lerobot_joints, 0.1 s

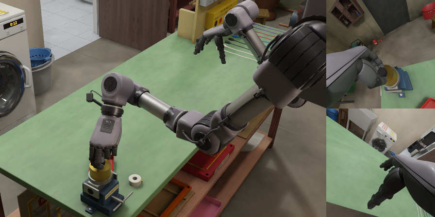R joints 17 1 113 1 -92 1, 530 -276 287, 0 0 -100, 100 0 0, 96, tips 15 -12 123, 26 105 124, 5 106 125, -16 106 122, -40 102 103. L joints 27 -6 67 -40 -109 111, 499 325 168, 0 0 -100, 43 -90 0, 25, tips 14 -26 124, 22 -66 126, 5 -65 126, -12 -43 55, -28 -40 51. Torso joints 658. Base. Camera -201 990 987, 50 -67 -55, -78 -62 6
{"right_j1.pos": 16.6, "right_j2.pos": 1.3, "right_j3.pos": 112.8, "right_j4.pos": 1.2, "right_j5.pos": -92.4, "right_j6.pos": 0.5, "right_grip.pos": 100, "right_thumb_x.pos": 15.0, "right_thumb_y.pos": -12.0, "right_thumb_z.pos": 123.1, "right_index_x.pos": 25.9, "right_index_y.pos": 105.4, "right_index_z.pos": 124.4, "right_middle_x.pos": 5.0, "right_middle_y.pos": 106.3, "right_middle_z.pos": 125.3, "right_ring_x.pos": -16.1, "right_ring_y.pos": 106.2, "right_ring_z.pos": 121.7, "right_little_x.pos": -39.7, "right_little_y.pos": 102.0, "right_little_z.pos": 103.2, "left_j1.pos": 26.7, "left_j2.pos": -5.9, "left_j3.pos": 66.8, "left_j4.pos": -39.9, "left_j5.pos": -109.4, "left_j6.pos": 110.7, "left_grip.pos": 26, "left_thumb_x.pos": 14.4, "left_thumb_y.pos": -25.9, "left_thumb_z.pos": 124.2, "left_index_x.pos": 22.2, "left_index_y.pos": -66.3, "left_index_z.pos": 125.7, "left_middle_x.pos": 5.0, "left_middle_y.pos": -64.9, "left_middle_z.pos": 125.7, "left_ring_x.pos": -11.8, "left_ring_y.pos": -42.9, "left_ring_z.pos": 55.3, "left_little_x.pos": -27.7, "left_little_y.pos": -39.9, "left_little_z.pos": 50.7, "t1.pos": 657.8, "forward.pos": 0.0, "left.pos": 0.0, "turn_left.pos": 0.0}

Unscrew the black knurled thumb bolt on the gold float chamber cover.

{"right_j1.pos": 16.6, "right_j2.pos": 1.3, "right_j3.pos": 112.8, "right_j4.pos": 1.3, "right_j5.pos": -92.4, "right_j6.pos": 0.5, "right_grip.pos": 100, "right_thumb_x.pos": 15.0, "right_thumb_y.pos": -12.0, "right_thumb_z.pos": 123.1, "right_index_x.pos": 25.9, "right_index_y.pos": 105.4, "right_index_z.pos": 124.4, "right_middle_x.pos": 5.0, "right_middle_y.pos": 106.3, "right_middle_z.pos": 125.3, "right_ring_x.pos": -16.1, "right_ring_y.pos": 106.2, "right_ring_z.pos": 121.8, "right_little_x.pos": -39.7, "right_little_y.pos": 102.0, "right_little_z.pos": 103.2, "left_j1.pos": 23.4, "left_j2.pos": -6.5, "left_j3.pos": 71.6, "left_j4.pos": -42.6, "left_j5.pos": -104.6, "left_j6.pos": 101.1, "left_grip.pos": 29, "left_thumb_x.pos": 14.4, "left_thumb_y.pos": -22.9, "left_thumb_z.pos": 124.2, "left_index_x.pos": 22.2, "left_index_y.pos": -68.3, "left_index_z.pos": 125.7, "left_middle_x.pos": 5.0, "left_middle_y.pos": -67.9, "left_middle_z.pos": 125.7, "left_ring_x.pos": -11.6, "left_ring_y.pos": -42.1, "left_ring_z.pos": 55.9, "left_little_x.pos": -27.5, "left_little_y.pos": -39.9, "left_little_z.pos": 50.7, "t1.pos": 657.8, "forward.pos": 0.0, "left.pos": 0.1, "turn_left.pos": 0.0}
